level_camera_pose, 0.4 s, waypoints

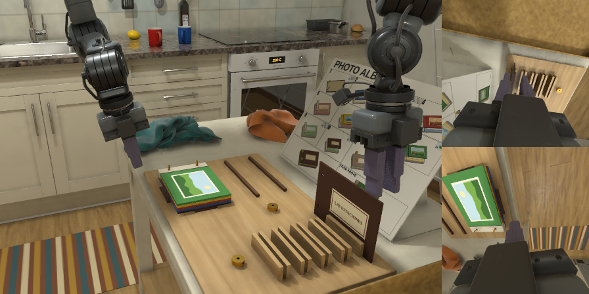R -184 377 797, 19 98 7, -91 21 -36, 0. L 258 304 558, 5 99 -13, -93 0 -37, 24. Base. Camera 1283, 0 40 92, 100 -1 0
R454594449519598507409521464000 L564576389505599487407500463024 B500500500

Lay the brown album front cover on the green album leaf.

L565593389505599487407500463024
